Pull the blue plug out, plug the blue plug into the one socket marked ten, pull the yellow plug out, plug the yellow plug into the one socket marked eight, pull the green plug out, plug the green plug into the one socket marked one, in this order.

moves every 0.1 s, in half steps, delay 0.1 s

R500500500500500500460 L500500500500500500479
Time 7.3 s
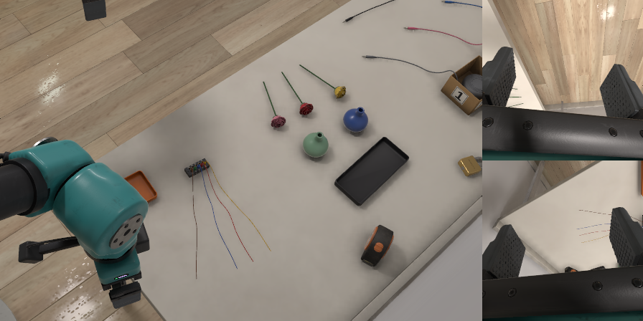C560 R483710313500600500461500592094 L455711448501600500461500592094

R508514526503496495460 L515508486491498495500
R520534565511488486460 L540522463477494488500
R529544592514484480460 L557528450469492486500
R531542600516482477460 L562526446466492482500
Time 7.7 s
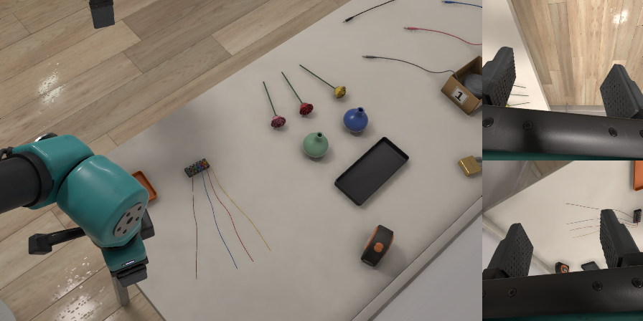C560 R487716325508599506455498589065 L462715441508599487459515590094

R530538602516482477460 L561522448466492482500
R530536602516482477460 L561518448466490482500
R530540602517482475462 L562518446465490481500
R530544599517484475500 L561518448465492481500
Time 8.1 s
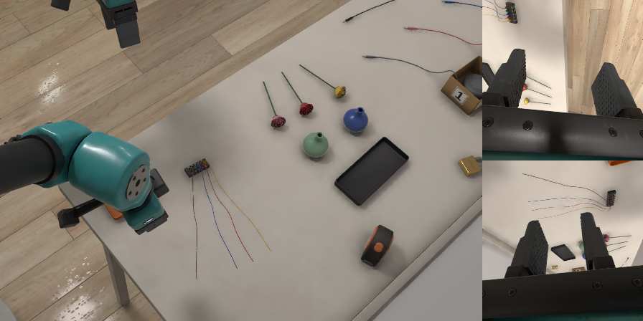C560 R493723344521596518444497583034 L474719431520592467457539581073

R526546590515484479500 L560518450466492482500
R522544576513486482500 L557520450468492483500
R521540563511490486500 L556522452468492483500
R517538554510490487500 L559528451466492482500
